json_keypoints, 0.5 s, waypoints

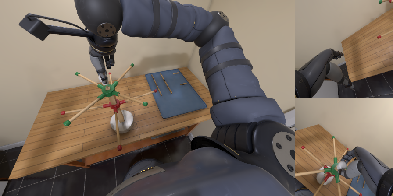R 447 -3 394, -4 13 -99, 100 7 -3, 24, tips 16 25 125, 21 65 126, 4 64 126, -10 40 66, -22 39 60. L 380 420 355, 0 0 -100, -100 0 0, 96, tips 15 12 123, 21 -106 124, 4 -106 125, -13 -107 122, -28 -104 102. Base. Camera 119 -31 627, 56 -26 -78, -42 -91 0
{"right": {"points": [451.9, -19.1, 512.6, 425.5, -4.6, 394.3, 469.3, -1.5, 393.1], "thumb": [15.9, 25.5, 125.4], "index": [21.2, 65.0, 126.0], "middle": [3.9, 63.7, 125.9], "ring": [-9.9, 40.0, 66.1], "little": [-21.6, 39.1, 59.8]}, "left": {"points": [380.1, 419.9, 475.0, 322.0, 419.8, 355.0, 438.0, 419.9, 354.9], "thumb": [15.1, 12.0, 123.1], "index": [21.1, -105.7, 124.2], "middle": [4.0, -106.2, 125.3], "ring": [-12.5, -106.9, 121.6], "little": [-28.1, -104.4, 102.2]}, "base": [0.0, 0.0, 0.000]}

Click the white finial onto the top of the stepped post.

{"right": {"points": [452.5, -18.0, 507.0, 433.3, -2.4, 388.7, 462.5, 0.4, 388.0], "thumb": [16.2, 41.4, 121.6], "index": [20.4, 56.5, 123.6], "middle": [4.4, 57.2, 123.3], "ring": [-9.9, 39.9, 66.2], "little": [-20.5, 39.1, 59.0]}, "left": {"points": [380.2, 419.5, 475.1, 322.1, 419.5, 355.2, 438.1, 419.6, 355.1]}}
